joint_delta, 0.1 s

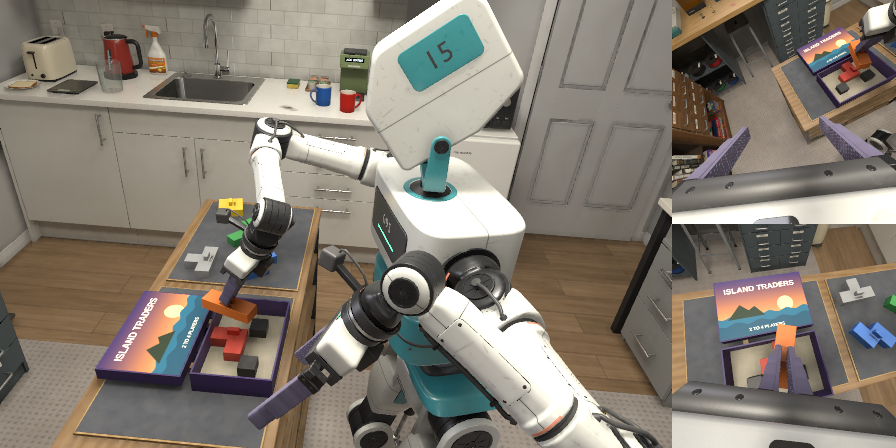R joints 105 16 -98 107 -99 98 125, 462 -78 151, 36 -26 -90, -59 -81 0, 11. L joints 58 93 -19 131 -74 84 8, 386 313 301, 54 -23 -81, -55 -83 -13, 128. Torso joints 378. Base. Camera 441 796 854, -20 -83 -51, -98 20 5

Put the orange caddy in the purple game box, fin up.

R495431507478488477464489 L500502499500501497499500 B500500500
